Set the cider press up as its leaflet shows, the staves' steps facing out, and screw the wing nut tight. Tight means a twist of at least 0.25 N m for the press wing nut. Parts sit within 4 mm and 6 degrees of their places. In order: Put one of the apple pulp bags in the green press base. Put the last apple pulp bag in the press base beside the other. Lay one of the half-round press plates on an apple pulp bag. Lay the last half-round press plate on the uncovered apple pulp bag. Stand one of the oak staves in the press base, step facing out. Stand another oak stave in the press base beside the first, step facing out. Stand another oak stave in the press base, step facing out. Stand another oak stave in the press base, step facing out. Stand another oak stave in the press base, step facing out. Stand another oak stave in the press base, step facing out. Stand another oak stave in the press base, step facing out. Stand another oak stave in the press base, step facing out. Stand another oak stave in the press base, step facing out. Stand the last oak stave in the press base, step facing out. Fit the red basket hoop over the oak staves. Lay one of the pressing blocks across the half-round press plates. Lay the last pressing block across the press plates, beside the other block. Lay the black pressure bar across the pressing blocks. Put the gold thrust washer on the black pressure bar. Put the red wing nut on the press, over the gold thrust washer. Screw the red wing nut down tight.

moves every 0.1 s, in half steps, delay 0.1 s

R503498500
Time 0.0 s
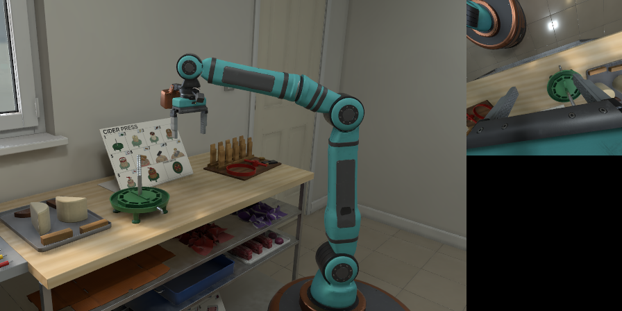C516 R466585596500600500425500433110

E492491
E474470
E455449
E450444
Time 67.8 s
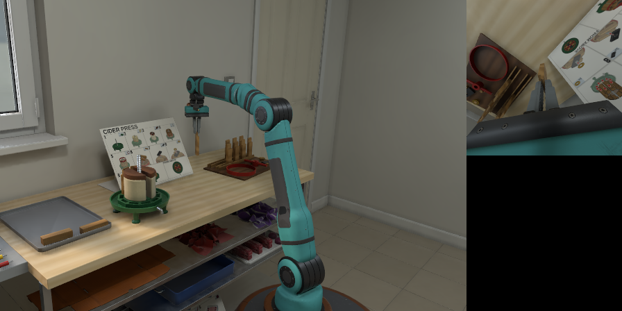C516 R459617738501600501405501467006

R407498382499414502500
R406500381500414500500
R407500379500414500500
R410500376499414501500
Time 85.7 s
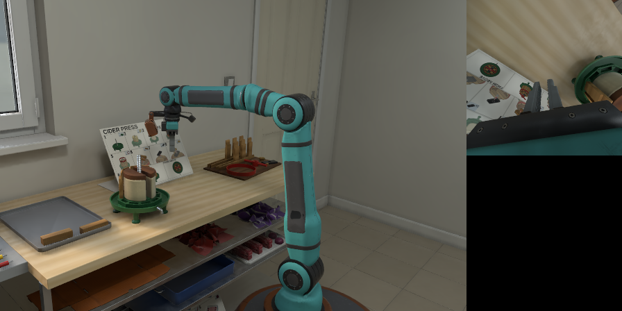C516 R442621677499600500517501401014

R574508634500472500500
R575506635500472498500
R576506636502474499500
R575508637503474499500
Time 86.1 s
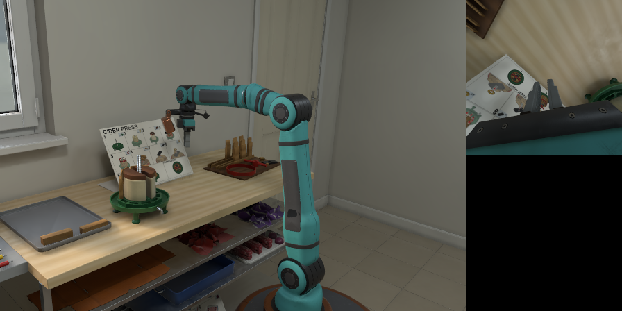C516 R455623702499600500534500406014

R574508637503474499500
R575508636501472498500
R573508635501472498500
R573508634501472498500
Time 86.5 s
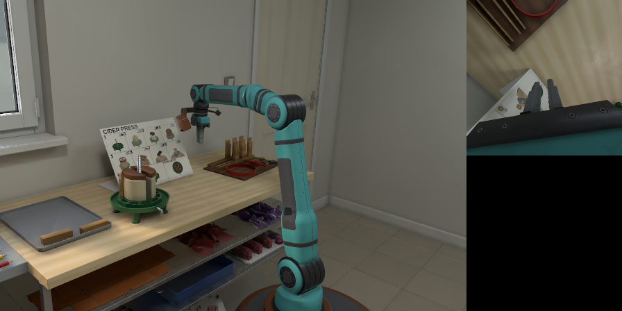C516 R469625727499600500549500413014

R574508634501474498500
R574508635501474498500
R574508637501474498500
R574510636501472498500
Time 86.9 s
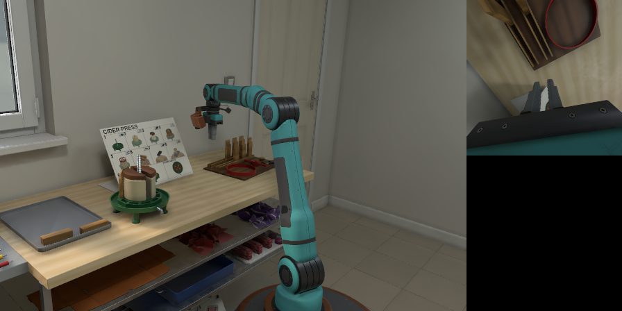C516 R482626752500600499563500423014

R572512635501472498500
R569514628501474501500
R564518617503478500500
R552518593501482499500
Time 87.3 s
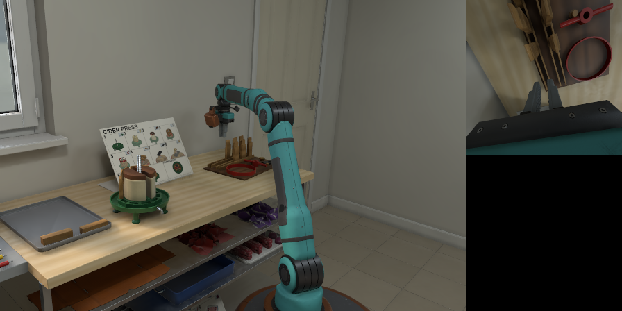C516 R495629776499600499576500435014

R534520563502486499500
R517516535
hold
R502500503
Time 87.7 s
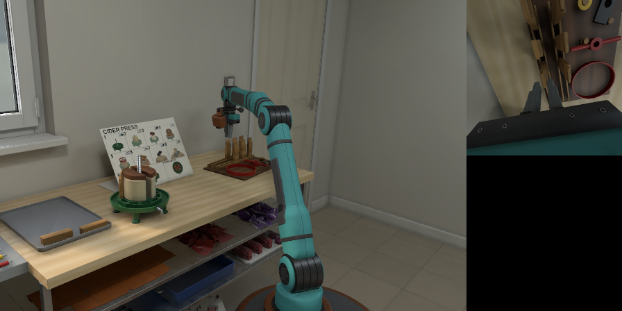C516 R501633788499600499581500441014

hold
hold
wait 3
R498496494
hold
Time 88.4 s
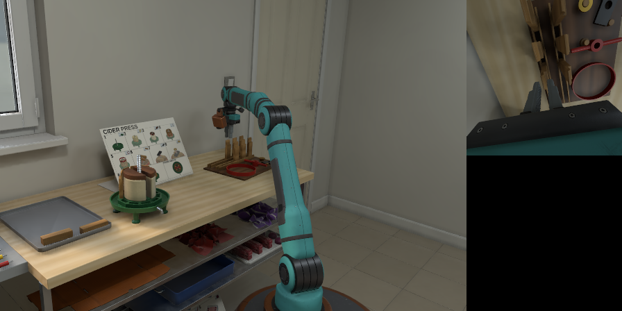C516 R501633788500600500580500441014

R498496494
hold
hold
R498508497
R496520498
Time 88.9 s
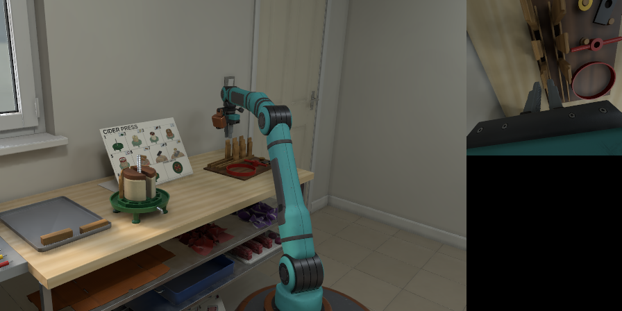C516 R501633788500600500580500441014

R496528498500500497500
R499524498500500497497
R499514498
R500506497500500500497
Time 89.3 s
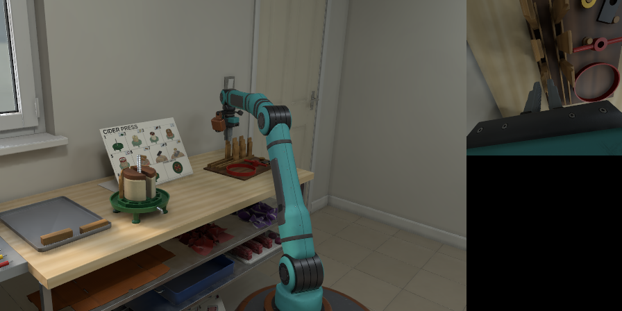C516 R500637788501600500580499440011

hold
R500498497501500502497
hold
R500494497
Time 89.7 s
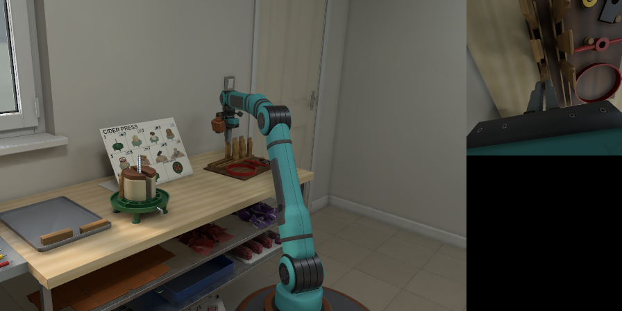C516 R501638788501600500580499440006

R499482498
R498464497500500500507
R499444496
R497428492500502500500
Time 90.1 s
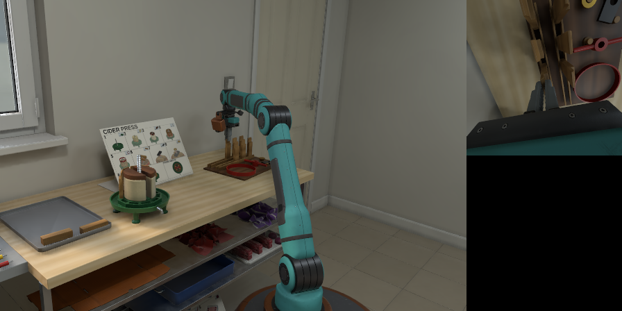C516 R500636788500600500580500440006

R491408477500508500500
R479394456500514500500
R464392427500522500500
R453402404500528500500
